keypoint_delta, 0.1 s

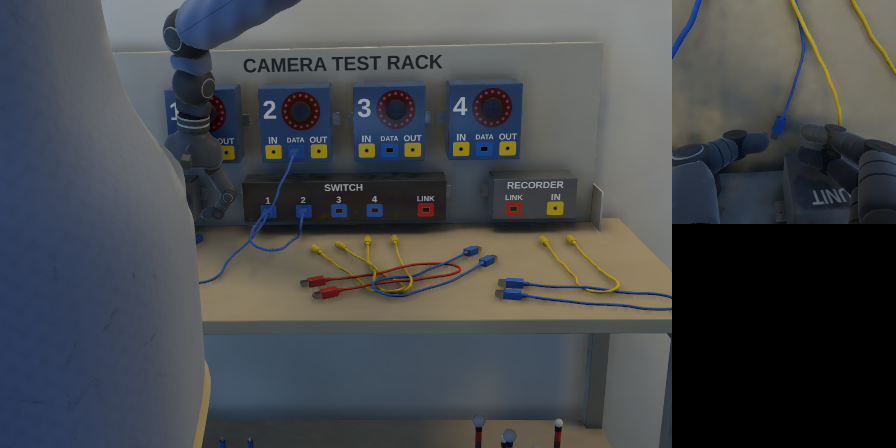R -291 440 1459, -11 99 12, -99 -12 5, 34, tips 0 -29 158, 15 28 160, -15 27 160. Camera 1294, -1 30 95, 100 3 0

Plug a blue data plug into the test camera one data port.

R502508503496499503505500503t500500500i500500500m500500500
